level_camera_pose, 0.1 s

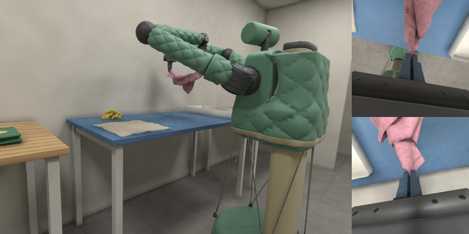R -59 -154 1722, 0 100 0, -72 0 -70, 3. L 175 -151 1480, 0 100 0, 72 0 70, 3. Base. Camera 1040, 1 14 99, 100 -4 0
R485461680500600500428500430003 L544462620500600500572500570003 B500500500

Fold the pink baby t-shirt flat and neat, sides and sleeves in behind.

R486459679501600499428500430000 L543465622497600505571499570001
